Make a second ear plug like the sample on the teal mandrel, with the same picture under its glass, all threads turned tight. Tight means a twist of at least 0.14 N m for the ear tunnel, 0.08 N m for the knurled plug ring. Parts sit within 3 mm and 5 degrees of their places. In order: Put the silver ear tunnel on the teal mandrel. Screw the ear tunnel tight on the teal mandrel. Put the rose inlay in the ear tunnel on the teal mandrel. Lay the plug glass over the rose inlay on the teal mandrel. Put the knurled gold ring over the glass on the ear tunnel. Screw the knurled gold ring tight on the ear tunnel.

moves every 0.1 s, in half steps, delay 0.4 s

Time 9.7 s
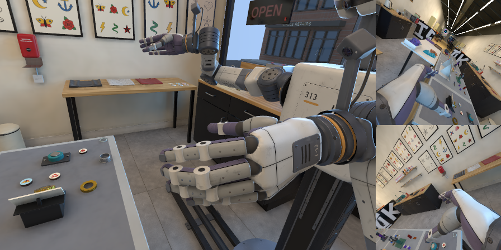C524 R459509428410528465461489592096t515488623i521606624m504606625r487607622l472604602e528538491 L502531300417529547550504586096t515512623i521394624m504394625r487393622l472396602e588591275

hold
B500498502
B500493508
B500485516
B500477524
B499469532
B498462539
B497455546
B495450553
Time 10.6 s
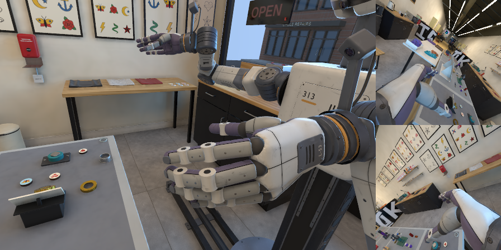C524 R455508425412528462457489590096t515488623i521606624m504606625r487607622l472604602e521538492 L504531300415528544547503588096t515512623i521394624m504394625r487393622l472396602e590591279

B493446558
B490443563
B487440567
B483439571
B479438573
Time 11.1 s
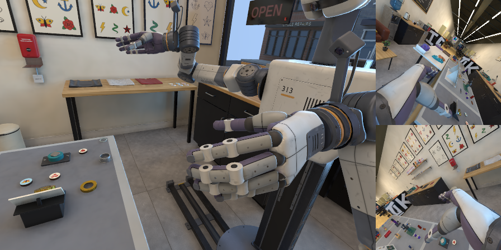C524 R439509418420528447442489581096t515488623i521606624m504606625r487607622l472604602e492538495 L509531304408528528530504595096t515512623i521394624m504394625r487393622l472396602e598591297

B477439575
B474442576
B471445577
B469449576
B468454575
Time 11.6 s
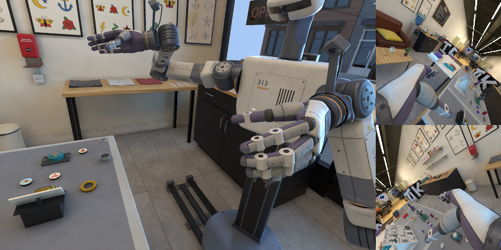C524 R426509405437528428423489563096t515488623i521606624m504606625r487607622l472604602e457538493 L523531312404528503504504600096t515512623i521394624m504394625r487393622l472396602e611591330

B469460571
B470465567
B471470564
B474476558
B477480553
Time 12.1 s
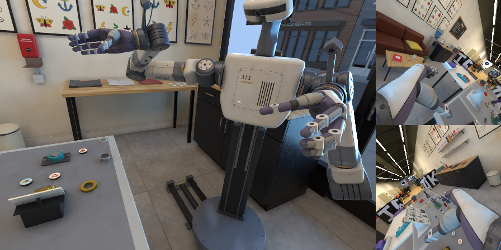C524 R427508389459528413409489539096t515488623i521606624m504606625r487607622l472604602e433538482 L546531327407528477477504597096t515512623i521394624m504394625r487393622l472396602e626591367

B480483547
B483488540
B486491533
B490493525
B493496517
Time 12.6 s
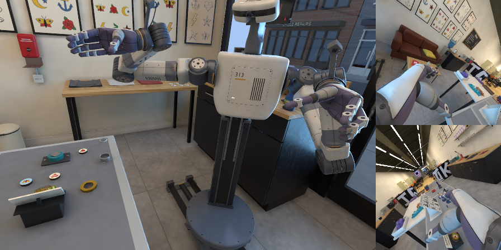C524 R437508375479528406402489519096t515488623i521606624m504606625r487607622l472604602e423538468 L567531340414528457456504590096t515512623i521394624m504394625r487393622l472396602e636591397

B496498509
hold
hold
hold
hold
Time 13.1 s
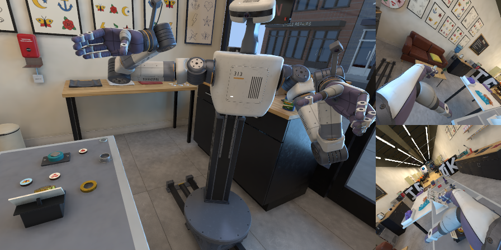C524 R444509370487528405401489511096t515488623i521606624m504606625r487607622l472604602e422538461 L576531346418528450449504586096t515512623i521394624m504394625r487393622l472396602e640591408

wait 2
Ri501500500r500492501l500499501
Ri502500500m501500500r500462496l502480507
Rm502500500r502438471l505448498
Ri502500500m502500500r503449450l507439471
Rr503477453l505462452
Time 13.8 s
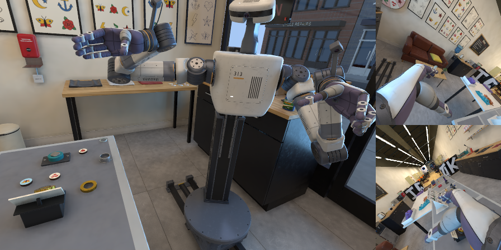C524 R444509370487528405401489511096t515488623i521606624m504606625r487605622l472604602e422538461 L576531346418529450449504586096t515512623i521394624m504394625r487393622l472396602e640591408

Rl502489465
Rr500500492l500501484
hold
R497502501507496503500t500511501i500485501m500488500r500500499l500500497
R495508502519488507500t500512501
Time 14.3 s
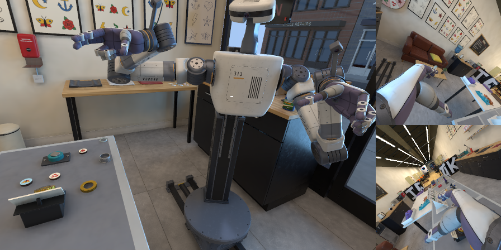C524 R444509370487528405401489511096t515488623i524605624m506606625r490540569l479538565e422538461 L576531346418529450449504586096t515512623i521394624m504394625r487393622l472396602e640591408

R493516508528482510500t500514501i500488500m500488500
R491528514533480510500t500512500m500488500e510392610
R486544520533480510500t500505500i500495500m500490500e524398613
R480560525533480510500t500505500i500495500m500495500
R475578531533480510500t500505500i500497500r500500499
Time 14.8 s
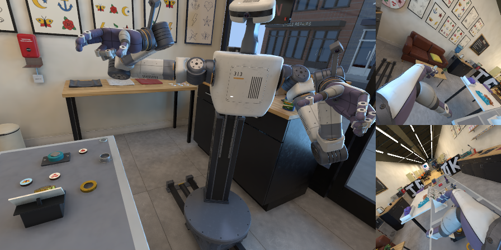C524 R443511370492538408401484502077t515500624i524590625m506594625r490540566l478539560e422529471 L576531346418529450449504586096t515512623i521394624m504394625r487393622l472396602e640591408

R472590536533480510500t501518499i499492500m500493499r500500497l501501498
R471596538533480510500t500505500i500497500m500496500r500500499l501500500
R471600538533480510500t500496500i500501500m500501500r500500501l500500501
R473600537533480510500
R474602535533480510500
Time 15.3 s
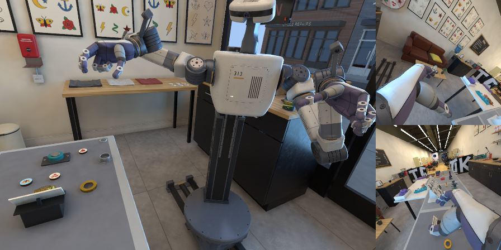C524 R439528377502562422405478480054t515514624i524583626m506583625r490540565l479539559e429509497 L576531346418528450449504586096t515512623i521394624m504394625r487393622l472396602e640591409

R472604534533482510500
R473602533533482510500
R473602533533480510500
R475604531533480510500
R476604530532480512500
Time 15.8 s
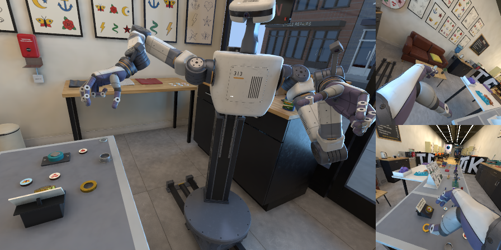C524 R432555388508582444412479457059t515510624i524584625m506584625r490540566l478539560e436502505 L576531346418529450449504586096t515512623i521394624m504394625r487393622l472396602e640591409

R480598525532482512500
R483590522534482511500e483496449
R488578515533480510500e484494445
R493562508533480510500
R497548503532480512500
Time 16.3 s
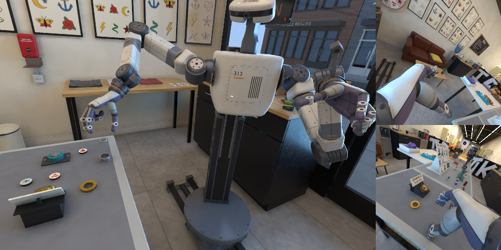C524 R425582397507595471424486437059t515510624i524584625m506584625r490540566l478539560e434501499 L576531346418529450449504586096t515512623i521394624m504394625r487393622l472396602e640591409

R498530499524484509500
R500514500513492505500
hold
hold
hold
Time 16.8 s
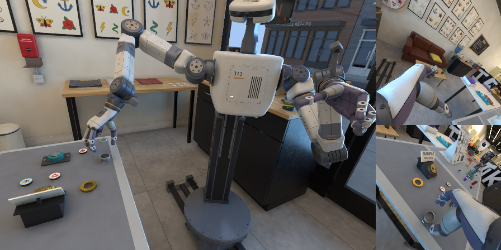C524 R423598400501600498436499423059t515510624i524584625m506584625r490540566l478539560e430500486 L576531346418529450449504586096t515512623i521394624m504394625r487393622l472396602e640591408

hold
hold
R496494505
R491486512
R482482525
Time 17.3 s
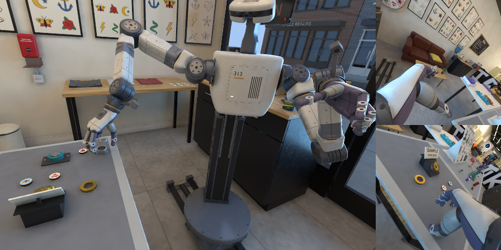C524 R423598400500600500437500422059t515510624i524584625m506584625r490540566l478539560e430500485 L576531346418529450449504586096t515512623i521394624m504394625r487393622l472396602e640591408

R475486538
R468494546
R465502547
R473512537
R485520522
R493516508
